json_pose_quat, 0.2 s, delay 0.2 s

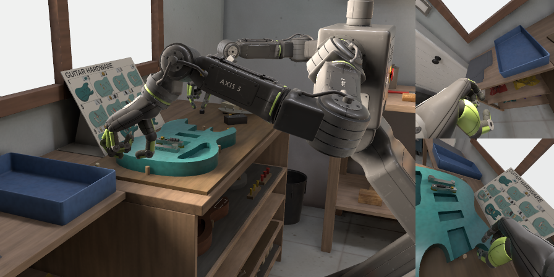R 553 -158 128, 2 4 -100, 77 63 4, 7, tips 15 31 124, 16 62 125, 7 44 75, -10 40 66, -21 39 59. L 363 578 185, 0 0 -100, -92 -39 0, 11, tips 17 -28 106, 17 -65 108, 7 -44 74, -10 -40 66, -21 -39 59. Base. Camera -121 1306 496, 38 -88 -29, -92 -40 1
{"right": {"position": [0.553, -0.158, 0.128], "rotation": [0.001, -0.428, -0.904, -0.023], "gripper": 0.007, "thumb": [0.015, 0.031, 0.124], "index": [0.016, 0.062, 0.125], "middle": [0.007, 0.044, 0.075], "ring": [-0.010, 0.040, 0.066], "little": [-0.021, 0.039, 0.059]}, "left": {"position": [0.363, 0.578, 0.185], "rotation": [0.000, 0.833, -0.553, -0.001], "gripper": 0.011, "thumb": [0.017, -0.028, 0.106], "index": [0.017, -0.065, 0.108], "middle": [0.007, -0.044, 0.074], "ring": [-0.010, -0.040, 0.066], "little": [-0.021, -0.039, 0.059]}, "base": [0.000, 0.000, 0.000]}

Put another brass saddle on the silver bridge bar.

{"right": {"position": [0.553, -0.282, 0.127], "rotation": [0.004, -0.573, -0.820, -0.014], "thumb": [0.015, 0.032, 0.124], "middle": [0.007, 0.044, 0.074]}, "left": {"little": [-0.022, -0.039, 0.059]}}
